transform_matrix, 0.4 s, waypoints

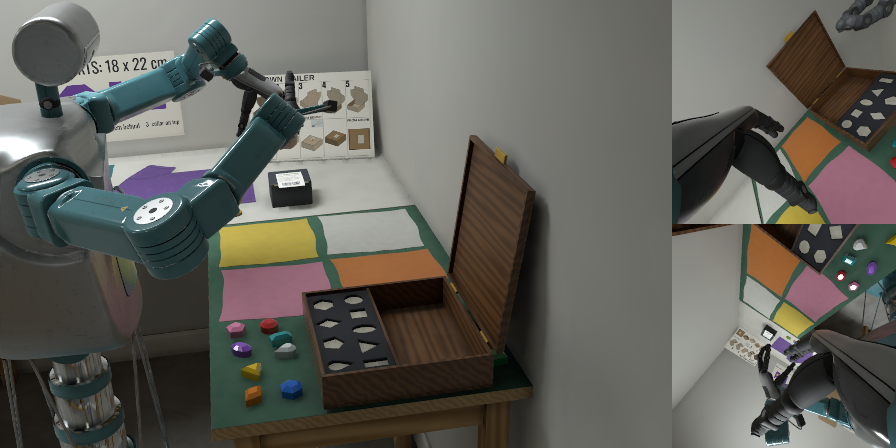R 471 -91 507, 24 91 34, -6 36 -93, 96, tips 15 -12 123, 21 106 124, 4 106 125. L 460 119 396, 0 0 -100, -97 24 0, 96, tips 15 12 123, 21 -106 124, 4 -106 125. Base. Camera 233 -1500 899, 20 89 -41, 97 -24 -5
right matrix: 0.970 -0.057 0.235 0.471 -0.199 0.361 0.911 -0.091 -0.137 -0.931 0.339 0.507; gripper: 0.096; thumb: 0.015 -0.012 0.123; index: 0.021 0.106 0.124; middle: 0.004 0.106 0.125
left matrix: -0.244 -0.970 0.004 0.460 -0.970 0.244 -0.002 0.119 0.001 -0.004 -1.000 0.396; gripper: 0.096; thumb: 0.015 0.012 0.123; index: 0.021 -0.106 0.124; middle: 0.004 -0.106 0.125
base: 0.000 0.000 0.000

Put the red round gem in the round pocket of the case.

right matrix: 0.328 -0.559 0.762 0.513 -0.054 0.794 0.606 -0.088 -0.943 -0.240 0.230 0.502
left matrix: -0.244 -0.970 0.003 0.460 -0.970 0.244 -0.002 0.119 0.001 -0.003 -1.000 0.395
